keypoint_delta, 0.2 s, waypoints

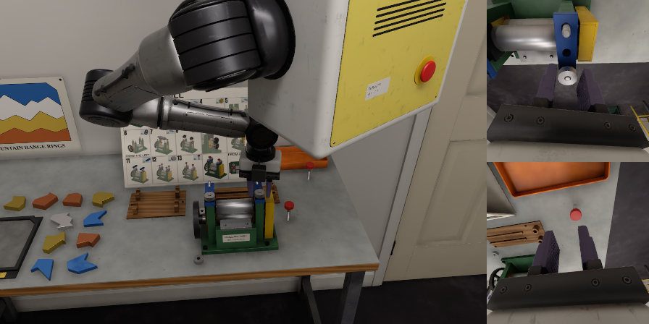R 192 644 1118, 0 100 0, 100 0 10, 30. L 37 643 804, 0 100 0, 99 0 -12, 31. Base. Camera 830, 0 57 82, 100 1 0

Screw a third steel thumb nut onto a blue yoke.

R471508481495501502505501501 L487475495500500500500499500 B500501500
